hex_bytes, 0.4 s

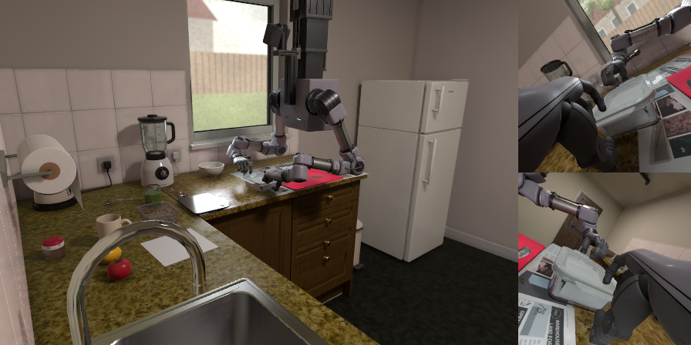R -59 527 1794, 26 81 -52, 24 -57 -78, 25, tips 16 18 109, 23 74 110, 5 43 75, -11 40 66, -27 38 59. L 48 527 1642, -39 82 42, 65 57 -50, 26, tips 15 -19 108, 23 -75 110, 5 -44 74, -11 -40 66, -27 -38 60. Base. Camera 570, 0 27 96, 100 0 0

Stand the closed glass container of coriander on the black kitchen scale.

80A81380F7FE7F0817BC88008008008008008008008008008008008008008008008117ED81080B80F819BAD8008008008008008008008008008008008008008008008097FD7FE
